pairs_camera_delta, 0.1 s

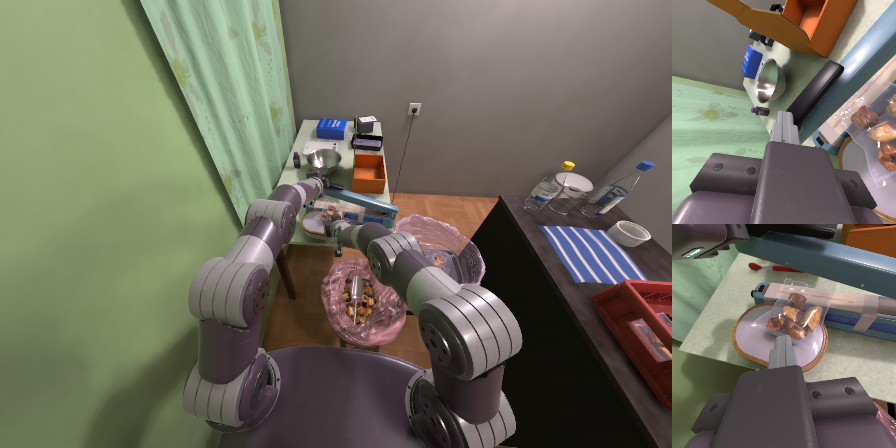R -19 -8 902, -24 -20 95, 96 -18 21, 0. L -59 -180 925, 15 -34 93, 18 93 31, 0. Base. Head 5 48. Camera 1496, 0 -67 -74

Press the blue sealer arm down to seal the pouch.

R: position x=+0 y=-17 z=+9 rotation rx=-0.4 ry=-0.8 rz=-0.9 grip=+3 | L: position x=+9 y=-16 z=-18 rotation rx=-1.0 ry=+0.4 rz=+0.7 grip=+3 | base forward=+0 left=+0 turn_left=+0.0
